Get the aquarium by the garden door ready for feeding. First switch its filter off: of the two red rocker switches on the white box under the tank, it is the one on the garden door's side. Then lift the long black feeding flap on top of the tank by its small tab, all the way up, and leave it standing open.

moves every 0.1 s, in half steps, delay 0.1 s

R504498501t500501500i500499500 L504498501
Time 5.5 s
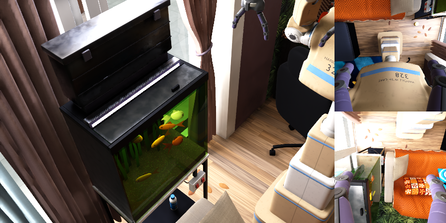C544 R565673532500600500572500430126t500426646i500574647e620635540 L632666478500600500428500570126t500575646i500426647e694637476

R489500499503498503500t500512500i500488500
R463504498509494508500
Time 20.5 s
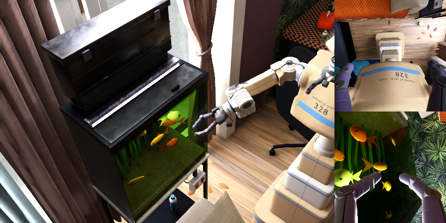C544 R508758487415548479516485402032t500475646i500524647e562771548 L632720478500600500428500570126t500575646i500426647e691693469

R507396508513492514500
R506410506515496512500
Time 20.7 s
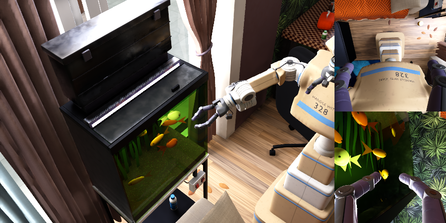C544 R508747487413544478520491402032t500475646i500524647e561766547 L632720478500600500428500570126t500575646i500426647e691693470

R506432504515500508500
R505464503510500505500
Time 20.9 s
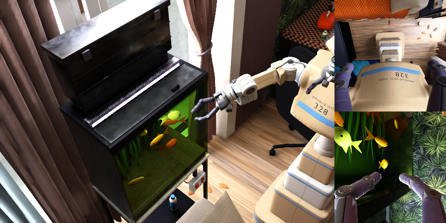C544 R508737488411542481521499402032t500475646i500524647e562758545 L632720478500600500428500570126t500575646i500426647e691693470

R503486503
hold
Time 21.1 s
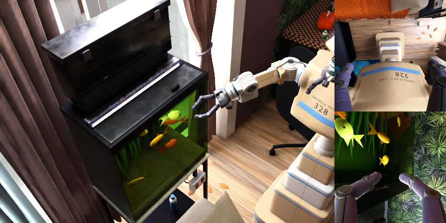C544 R508735488411542481521501402032t500475646i500524647e562758544 L632720478500600500428500570126t500575646i500426647e691693470

hold
hold
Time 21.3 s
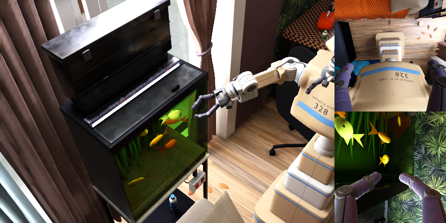C544 R508735489411542481521501402032t500475646i500524647e562758545 L632720478500600500428500570126t500575646i500426647e691693470

hold
R506496498
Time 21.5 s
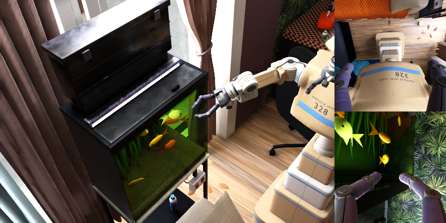C544 R508735488411541481521501402032t500475646i500524647e562758545 L632720478500600500428500570126t500575646i500426647e691693470

R506498500
R506498500
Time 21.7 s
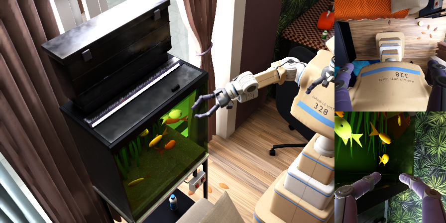C544 R508735488411541481521501402032t500475646i500524647e562758545 L632720478500600500428500570126t500575646i500426647e691693470

hold
hold
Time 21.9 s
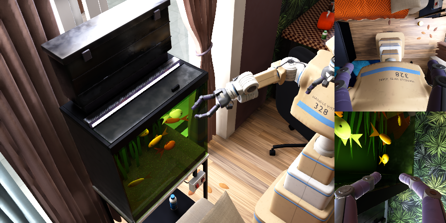C544 R508736488411541481521501402032t500475646i500524647e562758545 L632720478500600500428500570126t500575646i500426647e691693470

R504492501 L506494500
R504480501e503490495 L506484500e492492494
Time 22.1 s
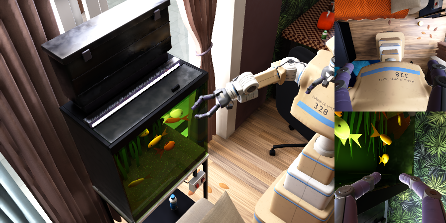C544 R508736488411541481521501402032t500475646i500524647e562758545 L632720478500600500428500570126t500575646i500426647e691693470

R504466501e504482494 L504470501e492476494
R506454500e506476494 L504456501e491466499
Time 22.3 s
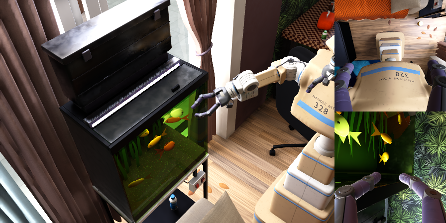C544 R508733488411541481521501402032t500475646i500524647e562756544 L632718478500600500428500570126t500575646i500426647e690693469

R504446501e507468489 L504446501e492464507
R504448501e505466490 L504450501e494462508
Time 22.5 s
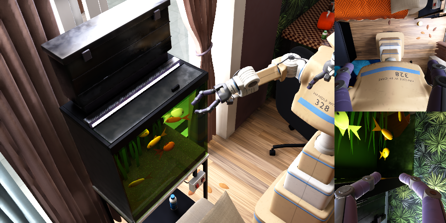C544 R509728488411541481521501402032t500475646i500524647e562753544 L632713478500600500428500570126t500575646i500426647e690688469

R504452501e506466492 L504454501e495462504
R504458501e504468494 L506458500e493464498
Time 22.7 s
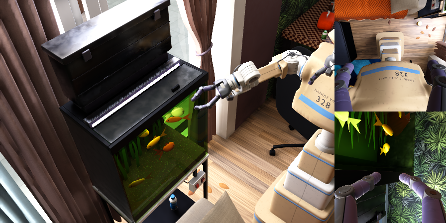C544 R509722488411541481521501402032t500475646i500524647e563749543 L632707479500600500428500570126t500575646i500426647e690683471

R504458499e503466495 L506458498e493464498
R504456499e503464495 L504460499e493464498
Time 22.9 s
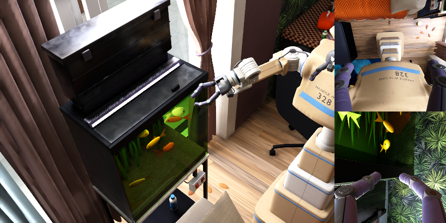C544 R509718488411542481521501402032t500475646i500524647e563746543 L632703478500600500428500570126t500575646i500426647e690679471

R504454501e504464494 L504458501e493464498
R504458501e504468494 L504460501e494464496
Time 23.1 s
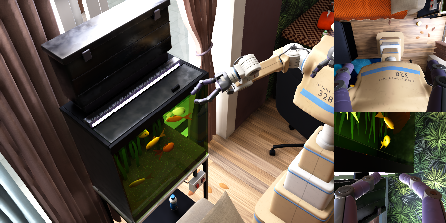C544 R508713488411541481521501402032t500475646i500524647e563741543 L632698478500600500428500570126t500575646i500426647e690674471

R504468501e504472499 L506470500e496462489
R504482501e502486499 L506484500e497478491
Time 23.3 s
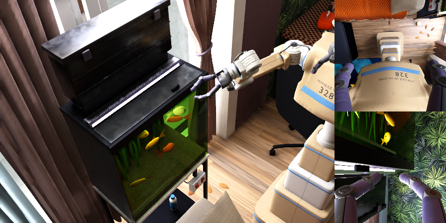C544 R509709488411541481521501402032t500475646i500524647e564738542 L632694478500600500428500570126t500575646i500426647e690670470

Re502500499
hold
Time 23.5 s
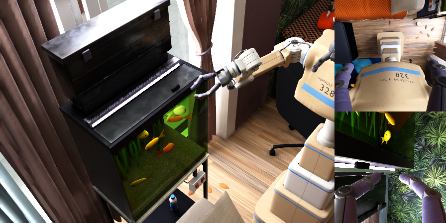C544 R509708488411541481521501402032t500475646i500524647e564736542 L632693478500600500428500570126t500575646i500426647e690666469

hold
hold
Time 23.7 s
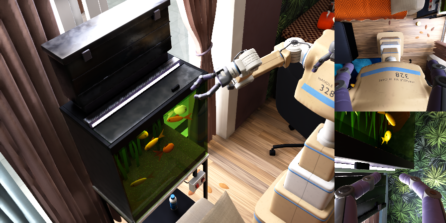C544 R508708488411541481521501402032t500475646i500524647e564736542 L632693478500600500428500570126t500575646i500426647e690666469

R493492522499498498500
R477488546499494498500
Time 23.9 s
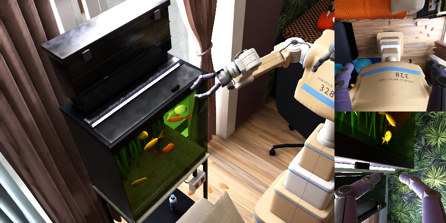C544 R508708490411542480522500402032t500475646i500524647e564737543 L632693478500600500428500570126t500575646i500426647e690666469

R461490560499492498500
R453496560501492497500
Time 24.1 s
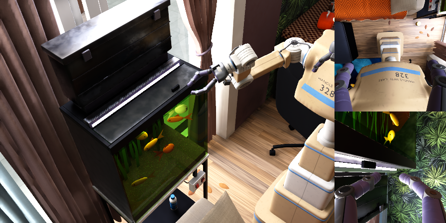C544 R505707494412542478525500403032t500475646i500524647e563738544 L632693478500600500428500570126t500575646i500426647e690666469

R451504548501492497500
R455510530500494500500
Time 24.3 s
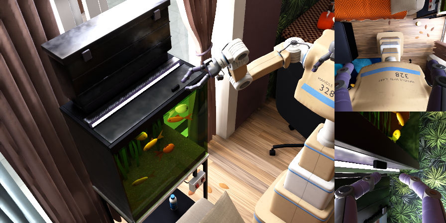C544 R499708501414544475528500404032t500475646i500524647e563740545 L632693479500600500428500570126t500575646i500426647e690666469

R467514513
R478514503t500501500i500498500
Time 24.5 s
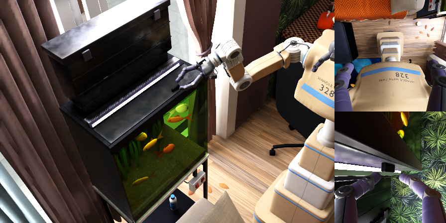C544 R493710503414544473530500405032t500475646i500524647e563742546 L632693478500600500428500570126t500575646i500426647e691666469

R485514501t500505499i500493498
R491512499t500501500i500499500
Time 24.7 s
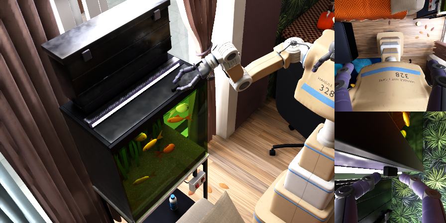C544 R491711503414544473530500405031t500476646i500523647e563743546 L632693478500600500428500570126t500575646i500426647e691666469

R499504498500500500500t500505499i500493498
R504498499t500500501i500501500
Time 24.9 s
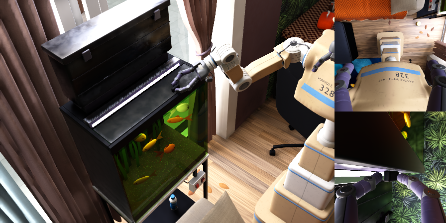C544 R490713503414544473530500404025t500478646i500520646e563744547 L632693478500600500428500570126t500575646i500426647e691666469

Ri500501500
Rt500504500i500497501
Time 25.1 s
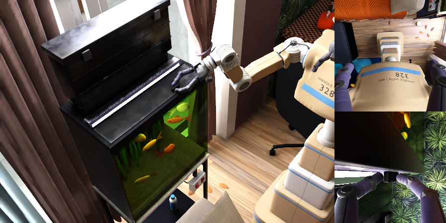C544 R490713503414544473530500405023t500479646i500519646e563744547 L632693478500600500428500570126t500575646i500426647e691666469

Rt500506500i500497501
hold
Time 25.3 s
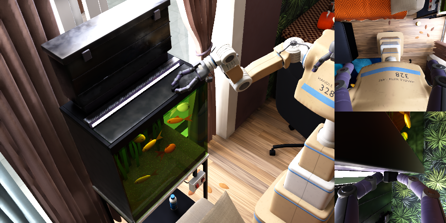C544 R490713503414544473530500405022t500481646i500519646e563744547 L632693478500600500428500570126t500575646i500426647e691666469

Rt500505500i500499500
Rt500506500
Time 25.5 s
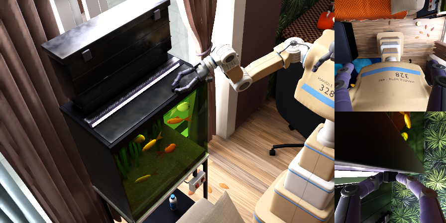C544 R490713503414544473530500405017t500484646i500518647e563744547 L632693478500600500428500570126t500575646i500426647e691666469

Rt500506500
Rt500501500i500499500
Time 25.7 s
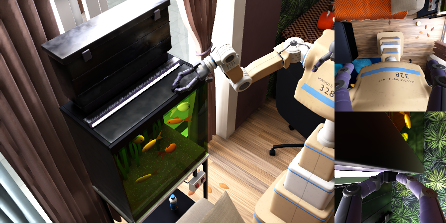C544 R490713503414544473530500405014t500488647i500518647e563744547 L632693478500600500428500570126t500575646i500426647e691666469

Rt500505497i500489496
Rt500511494i500480492
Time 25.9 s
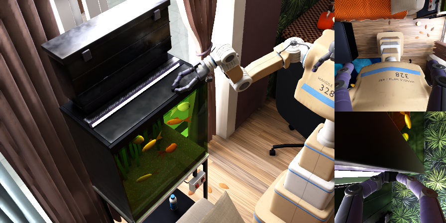C544 R490713503414544473530500405013t500488646i500518647e563744547 L632693478500600500428500570126t500575646i500426647e691666469

Rt500516492i500474488
Ri500476489
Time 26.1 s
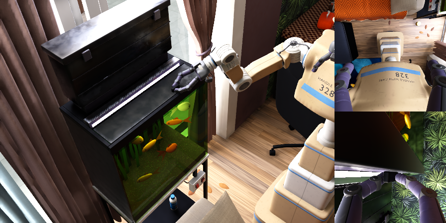C544 R490713503414544473530500405011t500488646i500516646e563744547 L632693478500600500428500570126t500575646i500426647e691666469

hold
hold
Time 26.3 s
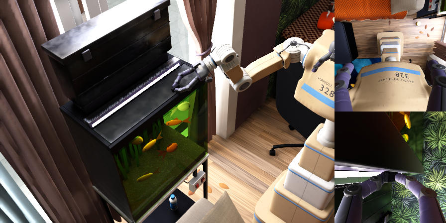C544 R490713503414544473530500405011t500489646i500516646e563744547 L632693478500600500428500570126t500575646i500426647e691666469

hold
hold
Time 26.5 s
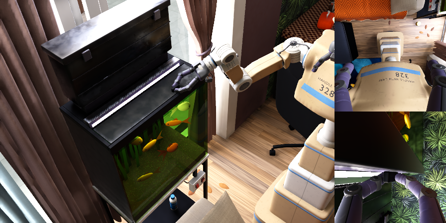C544 R490713503414544473530500405011t500489646i500516646e563744547 L632693478500600500428500570126t500575646i500426647e691666469

R505494503
hold
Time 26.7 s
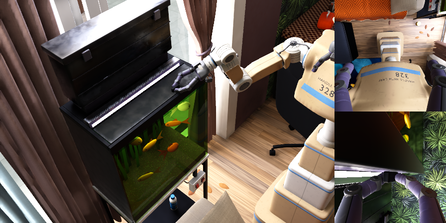C544 R490713503414544473530500405011t500489646i500516646e563744547 L632693478500600500428500570126t500575646i500426647e691666469

hold
R503488503494502494500
